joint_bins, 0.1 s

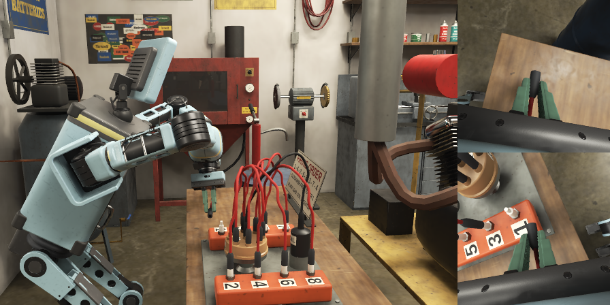R joints 144 22 -116 115 101 -98 7, 426 -175 920, 2 -52 -85, -98 16 -12, 14. L joints 145 45 -125 122 87 -95 -18, 433 316 888, 0 49 -87, 100 2 1, 14. Torso joints 364. Base. Camera 374 -1488 1407, 9 97 -22, 100 -9 -1

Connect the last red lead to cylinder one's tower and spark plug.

135 143 133 135 130 129 130 0 130 131 136 127 137 132 124 1 128 128 128 128
